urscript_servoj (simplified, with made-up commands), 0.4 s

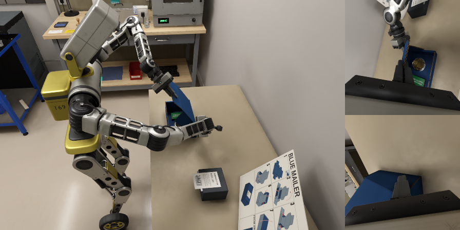R joints 75 24 -96 51 128 -55 14, 579 -76 54, 4 64 -77, -6 -76 -64, 0. L joints 116 29 -116 122 53 -45 12, 456 -11 244, 58 -45 -68, -74 6 -67, 2. Torso joints 445. Base. Camera 267 -887 945, 15 72 -68, 98 -20 0
right: servoj([1.3115, 0.4136, -1.6833, 0.8938, 2.2344, -0.9658, 0.2418])
right: rq_move(255)
left: servoj([2.0208, 0.5069, -2.0173, 2.1362, 0.9171, -0.7785, 0.2054])
left: rq_move(250)
set_torso([0.445])
set_base([0.000, 0.000, 0.0000])

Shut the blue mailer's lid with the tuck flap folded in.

right: servoj([1.3124, 0.4136, -1.6836, 0.8942, 2.2346, -0.9672, 0.2433])
left: servoj([1.6801, 0.5032, -2.0481, 2.2990, -0.0103, -1.2171, 0.4378])
left: rq_move(254)
set_base([0.000, 0.000, -0.0001])
